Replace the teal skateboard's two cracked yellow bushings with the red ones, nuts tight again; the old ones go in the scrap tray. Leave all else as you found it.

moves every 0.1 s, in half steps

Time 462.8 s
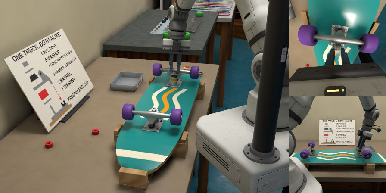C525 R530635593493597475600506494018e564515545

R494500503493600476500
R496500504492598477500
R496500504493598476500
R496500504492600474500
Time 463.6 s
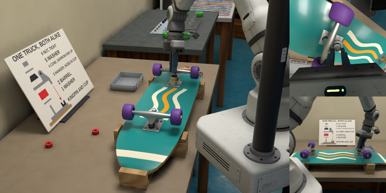C525 R529636594493597475525478406017e563516546

R501506499500500500500
hold
hold
hold
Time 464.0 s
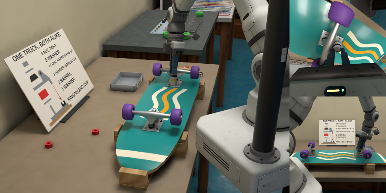C525 R529637594493597475525478406018e563516546

R500500500500500500492
hold
hold
hold
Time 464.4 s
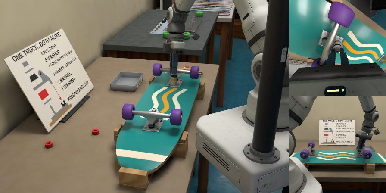C525 R529637594493597475525478406013e563516546

R501500499503476506500
R503500497505432517496
R504500496508398526504
R504500496508386528500
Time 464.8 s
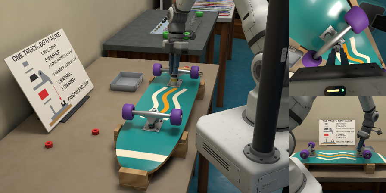C525 R529637593493597475561485422013e563516546

R506500497510384527500
R506500497511384528500
R506500500510384530500
R506502500508384528500
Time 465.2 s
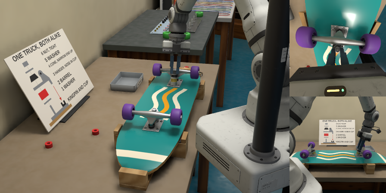C525 R530637592492597475599506491013e564516546

R506502503510384527500
R506502503511384528500
R503502503508410523500
R501502501504452513500
